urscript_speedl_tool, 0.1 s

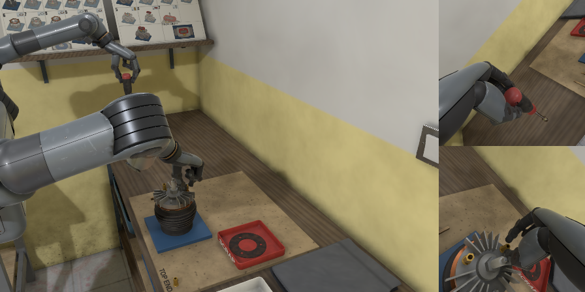R -102 569 926, 0 100 0, 78 0 62, 3, tips 17 34 122, 25 63 125, 6 45 64, -13 42 58. L -342 340 1295, 0 100 0, -99 0 -12, 20, tips 16 -28 124, 25 -67 125, 6 -60 123, -14 -43 57. Base. Camera 738, -1 43 90, 100 2 0

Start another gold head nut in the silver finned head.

speedl(in_tool([-0.008, -0.010, -0.161, 0.00, 0.00, 0.00]), a=5) # right
rq_move(221) # right
set_thumb([0.000, -0.014, 0.004]) # right
set_index([0.000, 0.000, 0.000]) # right
set_middle([0.000, 0.000, 0.000]) # right
set_ring([0.000, 0.000, 0.000]) # right
speedl(in_tool([0.000, 0.000, 0.000, 0.00, 0.00, 0.00]), a=5) # left
rq_move(242) # left
set_thumb([0.000, 0.000, 0.000]) # left
set_index([0.000, 0.000, 0.000]) # left
set_middle([0.000, 0.000, 0.000]) # left
set_ring([0.000, 0.000, 0.000]) # left
set_base([0.000, 0.000, 0.00])
